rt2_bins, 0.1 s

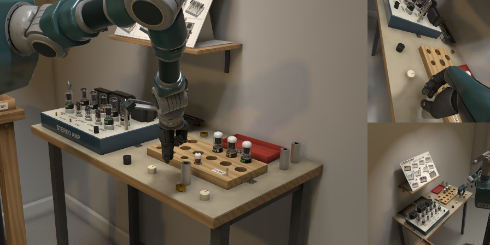R 253 -366 879, 0 -1 -100, 93 37 -1, 8, tips 15 36 125, 24 59 126, 7 59 125, -9 40 64, -20 37 59. Base. Camera -825 -877 1361, 87 38 -31, 40 -92 1

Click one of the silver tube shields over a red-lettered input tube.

0 130 122 137 128 128 128 154 128 125 128 128 131 128 128 131 128 128 128 128 127 128 128 128 128 128
